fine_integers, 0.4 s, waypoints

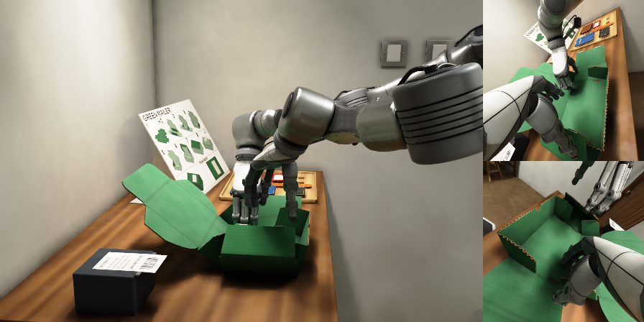R 664 -83 39, -1 -13 -99, 4 99 -13, 59, tips 12 13 134, 24 88 136, 6 89 135, -11 88 131. L 598 90 137, -1 0 -100, -65 76 1, 104, tips 9 10 133, 25 -111 135, 6 -112 135, -11 -112 131. Base. Camera 538 1118 463, 12 -97 -22, -99 -13 -1
66376,-8349,3875,-691,-31260,2106,5872,1248,1341,13402,2434,8815,13552,640,8851,13545,-1090,8849,13099,59827,9014,13651,10939,-29387,-109,10370,880,973,13311,2513,-11059,13512,611,-11187,13539,-1132,-11227,13135,0,0,0

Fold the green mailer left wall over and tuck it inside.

66302,-8322,1676,-740,-31323,2135,5831,1262,1328,13406,2435,8798,13551,593,8868,13541,-1088,8863,13101,57805,5202,13261,17344,-26270,-17,10370,911,1008,13311,2514,-11230,13460,609,-11274,13532,-1183,-11284,13113,-1,4,3
